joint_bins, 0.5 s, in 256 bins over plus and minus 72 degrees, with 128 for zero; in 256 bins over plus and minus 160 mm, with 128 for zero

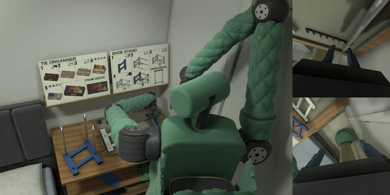R joints 166 -2 -146 139 -14 29 -134, 444 -16 581, 0 0 -100, 0 -100 0, 110. L joints 61 15 -87 50 100 -91 56, 811 63 66, -57 -18 -80, 39 -92 -7, 38. Torso joints 933. Base. Camera -689 285 1579, 77 -7 -64, -4 -100 7

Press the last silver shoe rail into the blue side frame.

128 128 128 128 128 128 128 255 127 119 131 112 130 125 113 88 128 128 128 128
